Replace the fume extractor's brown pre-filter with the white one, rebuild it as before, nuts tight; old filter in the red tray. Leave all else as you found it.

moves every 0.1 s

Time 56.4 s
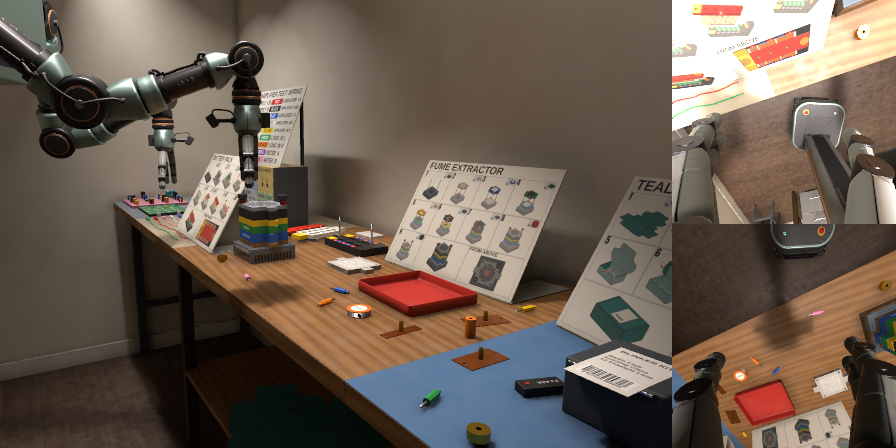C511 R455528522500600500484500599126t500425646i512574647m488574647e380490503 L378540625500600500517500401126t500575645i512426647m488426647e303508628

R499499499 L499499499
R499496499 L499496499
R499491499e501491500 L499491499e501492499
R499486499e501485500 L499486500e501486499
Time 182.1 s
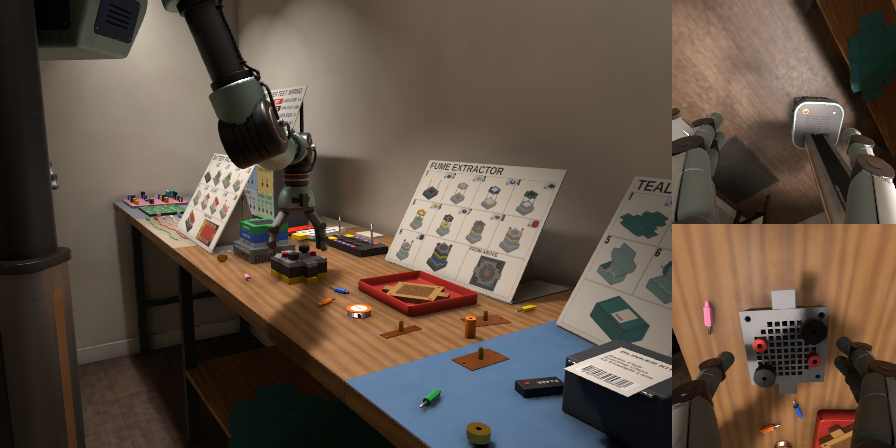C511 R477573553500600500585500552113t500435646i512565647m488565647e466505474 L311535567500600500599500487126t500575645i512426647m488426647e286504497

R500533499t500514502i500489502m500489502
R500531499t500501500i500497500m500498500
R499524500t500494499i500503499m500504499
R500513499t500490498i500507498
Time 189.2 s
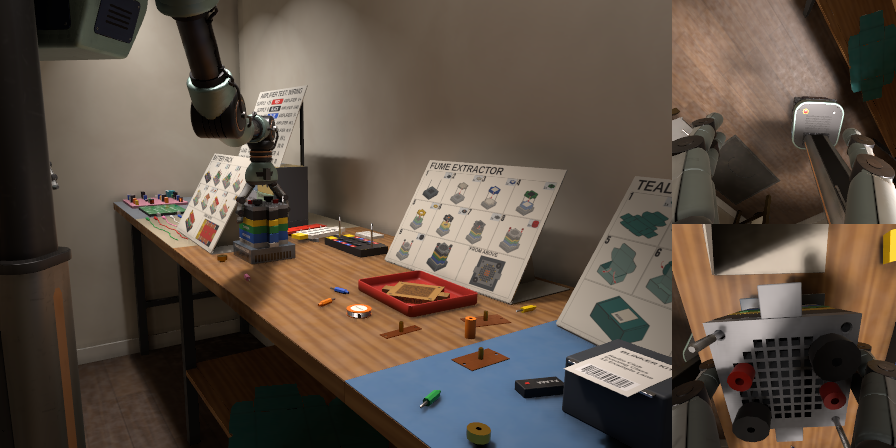C511 R450561602500600501585500552114t500434646i512565647m488565647e441496522 L311535567500600500599500487126t500575645i512426647m488426647e286504496

R501464499
R500456498
R503460499
R508470500
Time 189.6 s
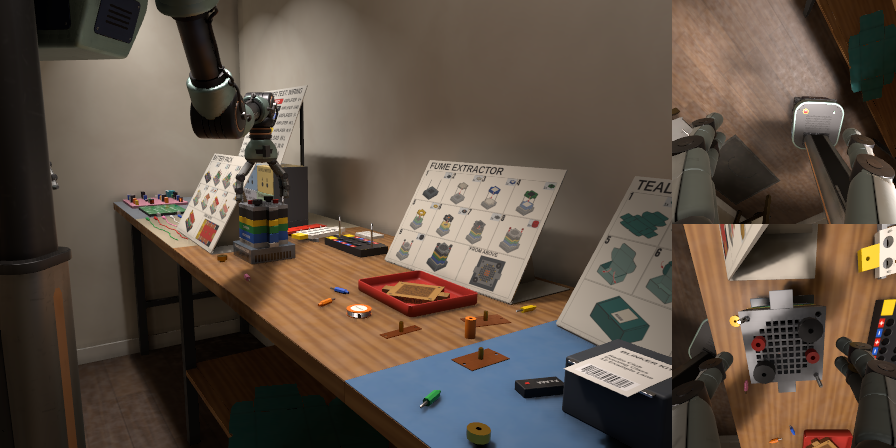C511 R450545602500600501585499552114t500434646i512565647m488565646e441496522 L311535567500600500599500487126t500575645i512426647m488426647e286504496

R516483502t500510499i500493499m500491500
R522493503t500513499i500489499m500488500
R520498502t500511500i500489500m500488500
Rt500506500i500488500m500488500
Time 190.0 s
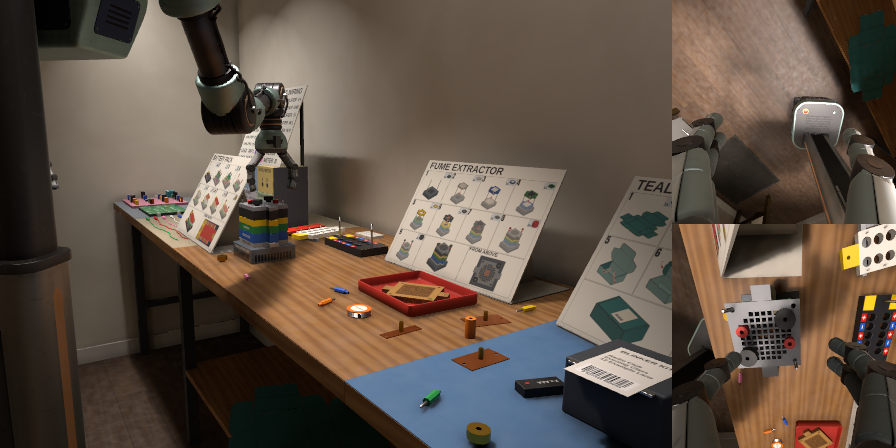C511 R458540603500600501585500552092t500445645i512555646m488555646e446493525 L311535567500600500599500487126t500575645i512426647m488426647e286504496

Rt500504500i500488500m500488500
Rt500504500i500488500m500488500
Rt500506500i500488500m500488500
Rt500508500i500488500m500488500
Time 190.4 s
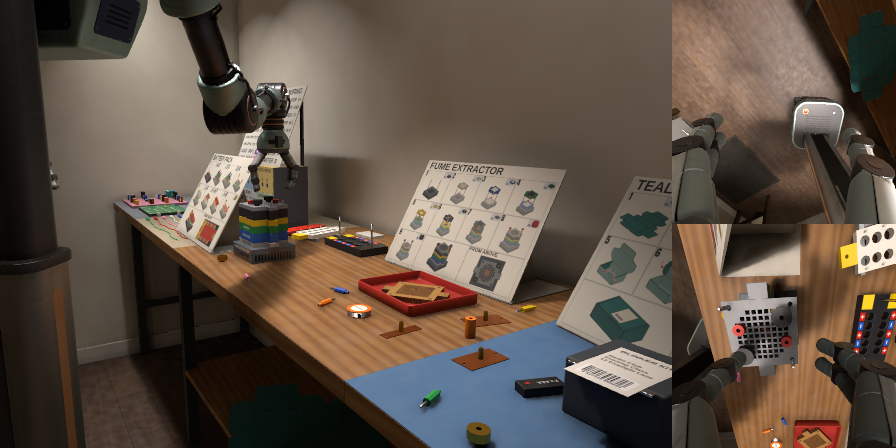C511 R458540603500600501585500552074t500450645i512541647m488541646e447493525 L311535567500600500599500487126t500575645i512426647m488426647e286504496

Rt500509500i500488500m500488500
Rt500509500i500488500m500488500
R501499499t500510500i500488500m500488500
Rt500512500i500488500m500488500
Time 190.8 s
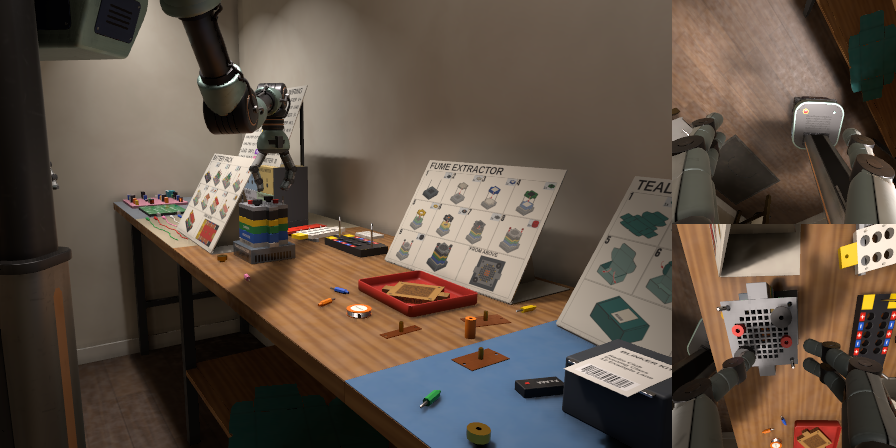C511 R458540603500600501585500552052t500459646i512529647m488529647e447493525 L311535567500600500599500487126t500575645i512426647m488426647e286504496

Rt500512500i500490500m500490500
Rt500512500i500495500m500495500
Rt500512500i500496500m500497500
R500501499t500501500m500498500
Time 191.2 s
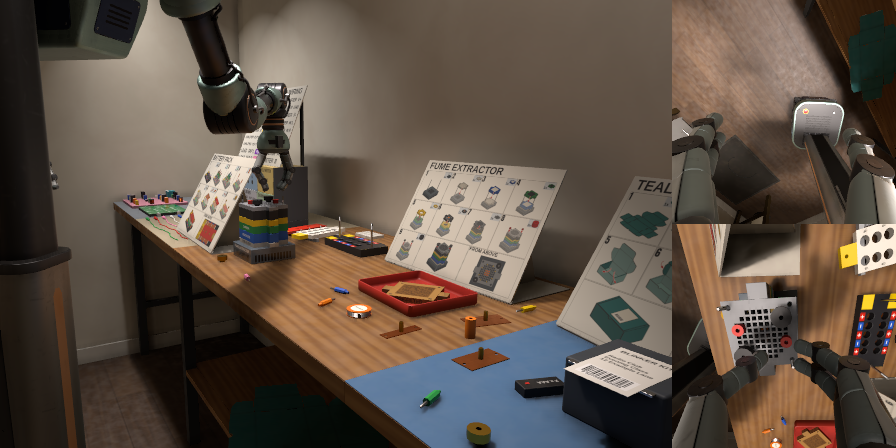C511 R458540603500600501585500552026t500476646i512519647m488518647e447493525 L311535567500600500599500487126t500575645i512426647m488426647e286504496

R500509501500499500500t500503499i500495499m500495499
R500515502t500505500i500499500m500499500
R500516501t500505499i500498499m500499499
R500513500t500500501i500501500m500502500
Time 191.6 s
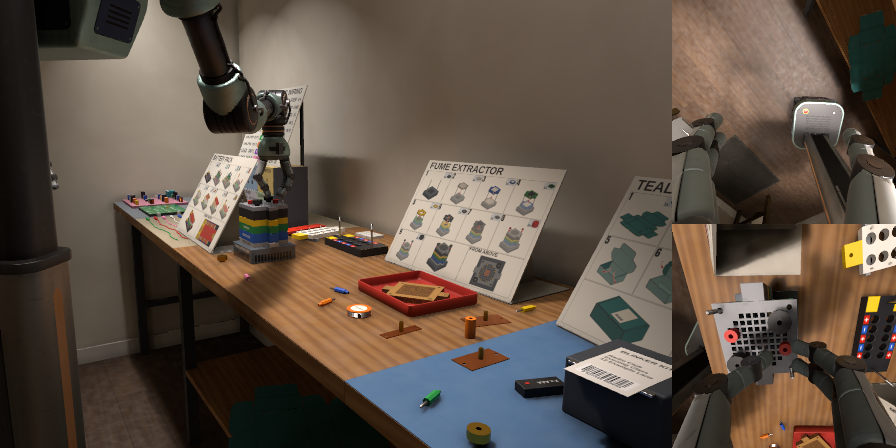C511 R458546604500600500585500553018t500480645i512516646m488516646e446493525 L311535567500600500599500487126t500575645i512426647m488426647e286504496

R500509499t500502500
R500506499m500501501
hold
Rt500501500
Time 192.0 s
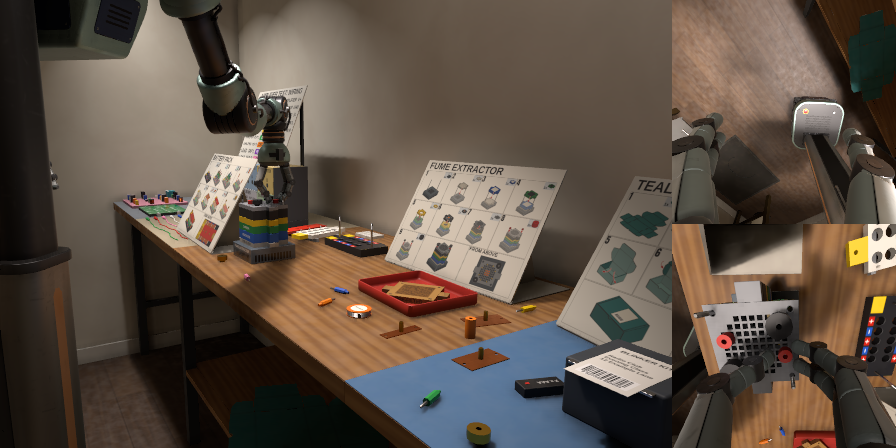C511 R458549604500600500585500553018t500482645i512516646m488517647e446493525 L311535567500600500599500487126t500575645i512426647m488426647e286504496

Rt500501500i500499500m500498500
Rt500505500i500496500m500495500
Rm500495500
Rt500505500i500496500m500495500
Rt500505500i500496500m500494500
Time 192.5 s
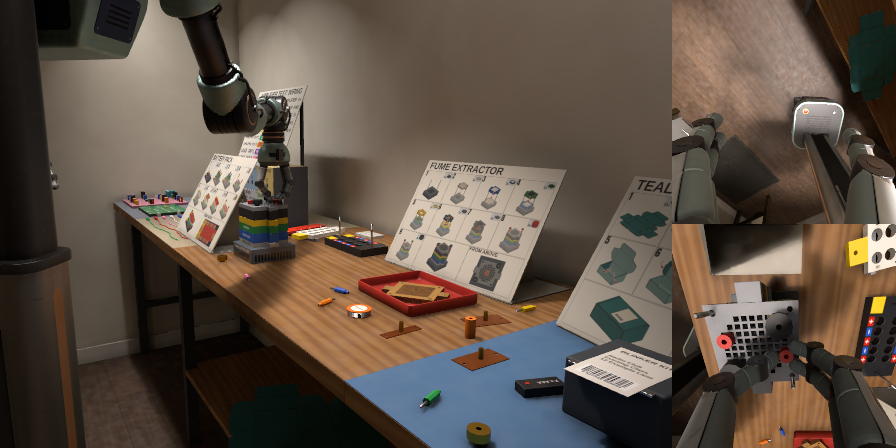C511 R458549604500600500585500553010t500486645i512513646m488513647e446493525 L311535567500600500599500487126t500575645i512426647m488426647e286504496

Rt500505500i500496500m500494500
Rt500499500i500495500m500499500
Rt500503498i500498499m500497498
Rt500506497i500497498m500495497
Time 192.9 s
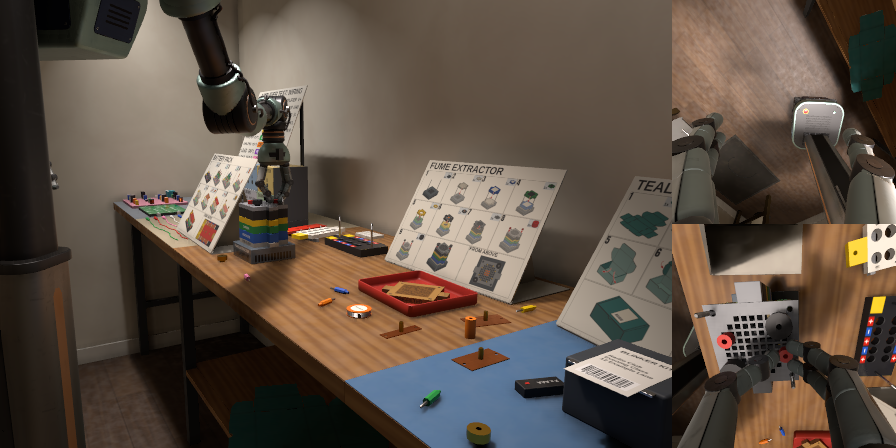C511 R458549604500600500585500553007t500487646i512510647m488511647e446493525 L311535567500600500599500487126t500575645i512426647m488426647e286504496

R500492499t500507497i500498498m500496498
R501482498t500507498i500497499
R505478493m500496499
R512482487
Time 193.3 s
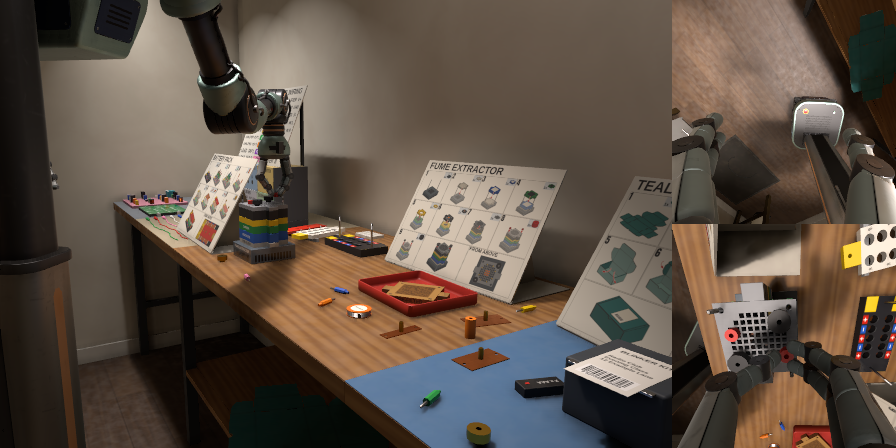C511 R459543603500600501585500553005t500489645i512511647m488511647e447494524 L311535567500600500599500487126t500575645i512426647m488426647e286504496

R514492484t500505498m500495498
R513501486
R508504491
hold
